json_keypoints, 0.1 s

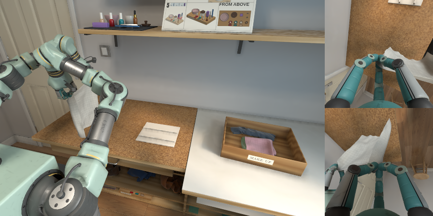R 469 140 309, 39 25 -88, -64 77 -6, 0, tips 0 -10 145, 5 3 143, -6 5 144. L 677 143 310, 37 -22 -90, -71 -69 -12, 0, tips 0 4 147, 6 -5 149, -8 -4 149. Base. Camera -168 -502 666, 85 23 -47, 26 -97 1
{"right": {"points": [421.6, 109.3, 415.3, 475.1, 132.1, 309.8, 462.4, 147.5, 308.6], "thumb": [0.0, -10.0, 145.1], "index": [4.6, 3.0, 143.1], "middle": [-6.3, 4.5, 144.1]}, "left": {"points": [633.2, 170.0, 418.5, 669.9, 136.2, 308.9, 684.2, 149.9, 311.2], "thumb": [0.0, 3.6, 147.1], "index": [5.7, -4.8, 149.1], "middle": [-8.0, -4.3, 148.6]}, "base": [0.0, 0.0, 0.000]}

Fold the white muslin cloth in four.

{"right": {"points": [421.5, 109.3, 415.3, 475.0, 132.1, 309.9, 462.3, 147.5, 308.6], "thumb": [0.0, -1.9, 140.9], "index": [-2.2, -0.8, 139.0], "middle": [2.6, -1.5, 138.7]}, "left": {"points": [633.2, 170.1, 418.6, 667.2, 133.6, 308.6, 686.8, 152.5, 311.8], "thumb": [0.0, -9.2, 140.0], "index": [-12.6, 7.9, 136.5], "middle": [10.3, 5.6, 136.5]}, "base": [0.2, 0.0, 0.000]}
